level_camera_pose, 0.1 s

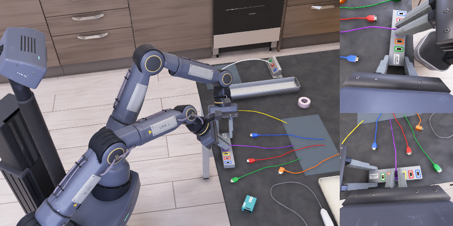R 125 1158 1011, 65 76 0, 1 -1 -100, 7. L 127 1185 1085, 2 83 -55, -100 0 -3, 40. Camera 1204, -5 69 72, 100 7 0
R531790503565576500501499400007 L532796521502583445400500497040

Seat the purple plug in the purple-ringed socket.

R531792503564577500502499400000 L532796521501583445400500498030
